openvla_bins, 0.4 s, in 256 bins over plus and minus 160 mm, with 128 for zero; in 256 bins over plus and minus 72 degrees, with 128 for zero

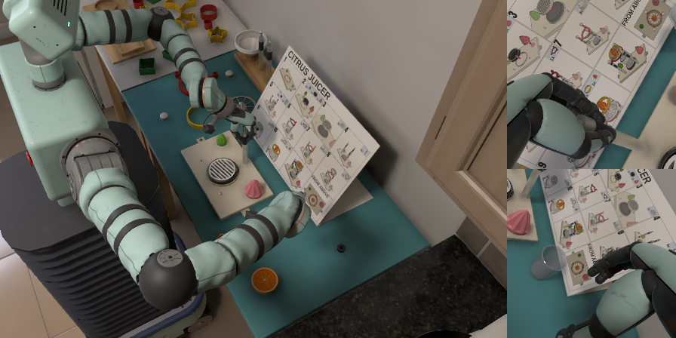R 89 114 1163, 0 59 81, 35 -76 55, 65, tips 12 0 104, 17 78 106, 4 78 105. L -26 -88 1386, 0 59 81, -99 12 -9, 8, tips 14 -30 104, 18 -50 105, 3 -50 105. Base. Camera 1999, -1 -59 -81

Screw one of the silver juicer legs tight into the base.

128 128 128 128 128 128 206 128 128 128 128 128 128 128 128 128 127 128 128 128 176 195 0 127 128 128 128 128 128 128 128 128 128 128 128
